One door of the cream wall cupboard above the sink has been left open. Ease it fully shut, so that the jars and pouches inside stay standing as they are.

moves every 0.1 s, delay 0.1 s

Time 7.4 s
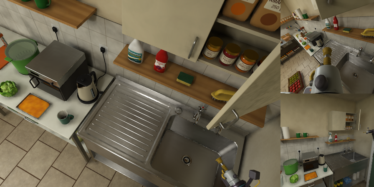C557 R591682301461511592592503539040e590690250

R535464517511500502500
R528468519510500502500
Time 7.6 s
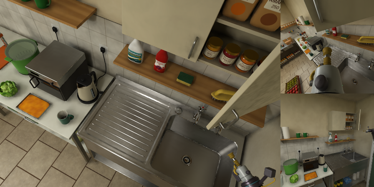C557 R597676303461505592592502539040e594688251

R522472520508500502500
R517477518507499502500
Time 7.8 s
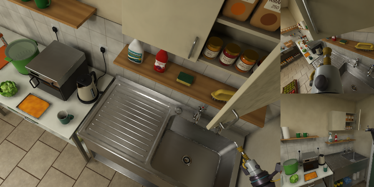C557 R604668308461497592592501539040e602683257

R512482515505499501500
R508487511504500501500
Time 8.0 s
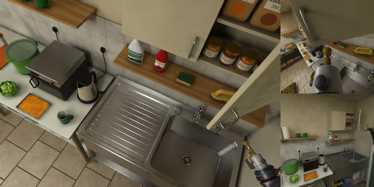C557 R606664312460493591592501540040e606681260

R504493506
R501498502501500500500
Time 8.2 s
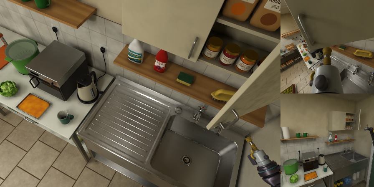C557 R607663313460491591592500540040e606680261

hold
hold
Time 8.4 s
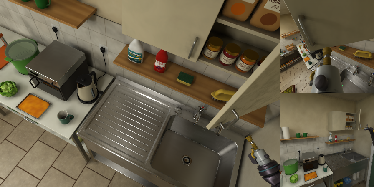C557 R607662313460491591592500540040e607680262

hold
R497499507
R494498515
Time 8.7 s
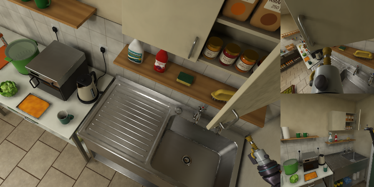C557 R607662314460491591592500540040e606680263

R490495524
R488493528
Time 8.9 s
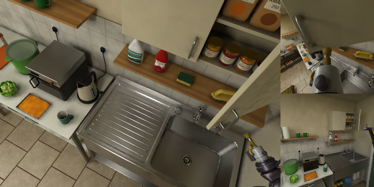C557 R605662318460491591592500540040e605679267

R488492529
R489493528
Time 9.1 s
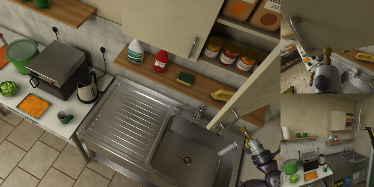C557 R602660324460491591592500540040e602678272

R490494524
R491496520
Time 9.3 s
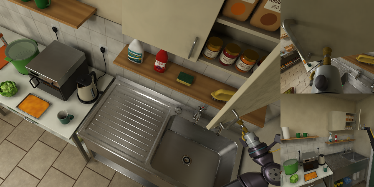C557 R600659330460491591592500540040e600677277

R492498519500503500500
R492500520501507500500
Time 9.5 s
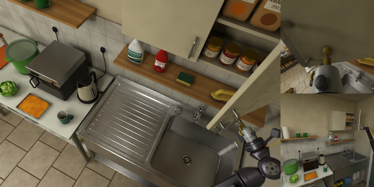C557 R599658333461491592592500539040e598676280

R491500524501510500500
R491500528501511500500
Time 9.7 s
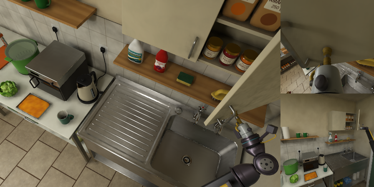C557 R597659336466491594594500534040e596677281

R492500533501513501500
R493501536502515501500
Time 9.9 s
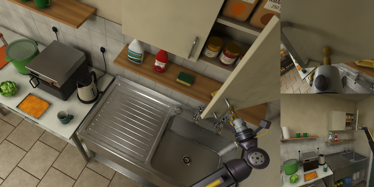C557 R595658342473490596596500527040e591677285

R493500538502515500500
R495500538501515500500
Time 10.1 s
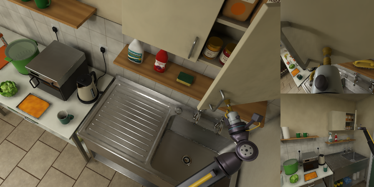C557 R593659352486488598599500514040e582678294

R498500537501514500500
R500500536501514500500
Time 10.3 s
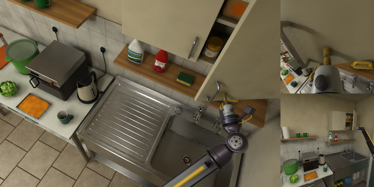C557 R593658357494488599600500506040e579678297

R502500534501513500500
R503500531502512500500
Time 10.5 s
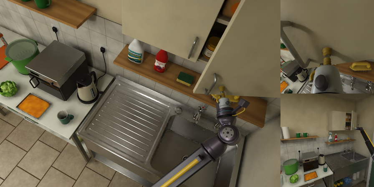C557 R593658365504487599600500496040e575679303

R503500529502511500500
R504500527501511500500
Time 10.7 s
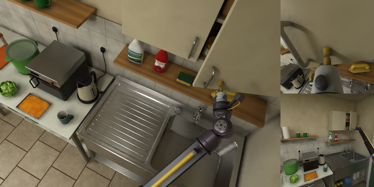C557 R593659371512486598599500488040e572679310

R505500525501510500500
R506500523501510500500
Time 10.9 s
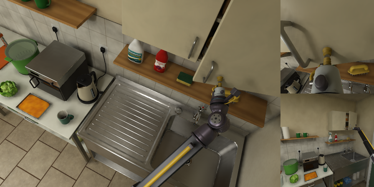C557 R594658376519485597598500481040e569680315

R506500521501509500500
R505499519500508500500
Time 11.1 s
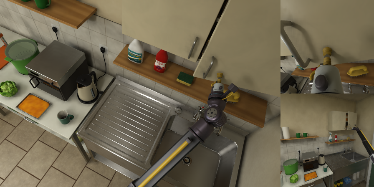C557 R595659382527484595596500473040e566680323

R505500517500507500500
R506500516501506499500
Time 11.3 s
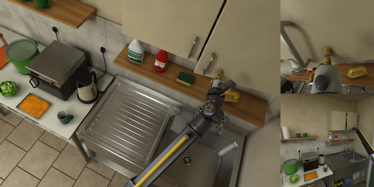C557 R596658386532484594595500468040e565680327

R505500513501505499500
R505500512500505500500
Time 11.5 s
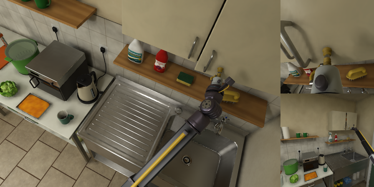C557 R597658389535483592594500465040e565680330

R503500510500504500500
R503500508500503500500
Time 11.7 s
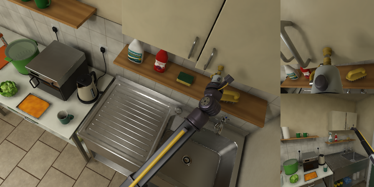C557 R598658390537483591593500462040e565680331

R504501507500503500500
R504500506500503500500
